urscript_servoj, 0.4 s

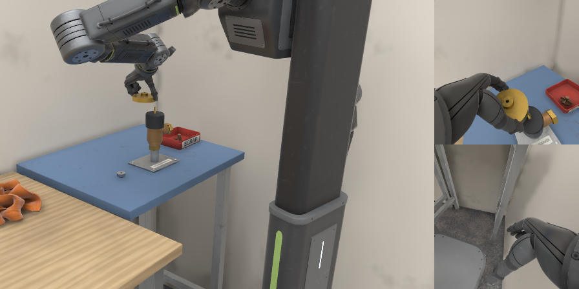R joints -19 10 -3 30 -32 29 59, 106 -242 635, -7 36 -93, 98 -15 -13, 81, tips 13 -10 103, 18 89 104, 3 90 105, -11 90 102, -24 88 86. L joints 51 52 -86 126 14 -66 109, 446 111 1047, 9 -37 -92, -97 -24 0, 68, tips 13 1 104, 20 -79 105, 5 -80 105, -9 -36 47, -18 -35 43. Torso joints 931. Base. Camera -701 929 1402, 67 -66 -34, -69 -72 6
servoj([-0.3365, 0.1769, -0.0595, 0.5158, -0.5562, 0.5077, 1.0290]) # right
rq_move(0) # right
set_thumb([0.013, -0.010, 0.103]) # right
set_index([0.018, 0.089, 0.104]) # right
set_middle([0.003, 0.090, 0.105]) # right
set_ring([-0.011, 0.090, 0.102]) # right
set_little([-0.024, 0.088, 0.086]) # right
servoj([0.8973, 0.9108, -1.5075, 2.1909, 0.2429, -1.1451, 1.8995]) # left
rq_move(41) # left
set_thumb([0.013, 0.001, 0.104]) # left
set_index([0.020, -0.079, 0.105]) # left
set_middle([0.005, -0.080, 0.105]) # left
set_ring([-0.009, -0.036, 0.047]) # left
set_little([-0.018, -0.035, 0.043]) # left
set_torso([0.931])
set_base([0.000, 0.000, 0.0000])

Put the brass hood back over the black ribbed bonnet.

servoj([-0.3282, 0.1750, -0.0560, 0.4989, -0.5549, 0.5160, 1.0221]) # right
servoj([0.8525, 0.8075, -1.5605, 2.1297, 0.1468, -1.1519, 1.9375]) # left
rq_move(87) # left
set_thumb([0.014, -0.015, 0.105]) # left
set_index([0.019, -0.070, 0.106]) # left
set_middle([0.005, -0.073, 0.106]) # left
set_torso([0.932])
set_base([0.000, 0.000, 0.0001])
